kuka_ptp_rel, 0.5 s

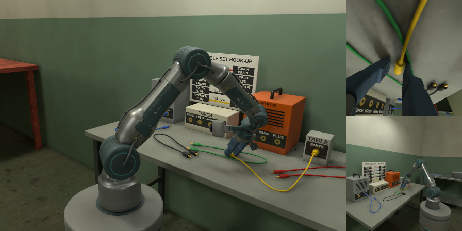R joints 40 34 98 34 64 -115, 516 -243 871, 20 49 -85, -84 54 11, 33. Torso joints 62. Base. Camera -656 -577 1405, 84 45 -29, 48 -88 2

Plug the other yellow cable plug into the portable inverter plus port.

PTP_REL {A1 -0.04, A2 0.23, A3 -0.24, A4 -0.01, A5 0.07, A6 0.10}
GRIP(0.1)
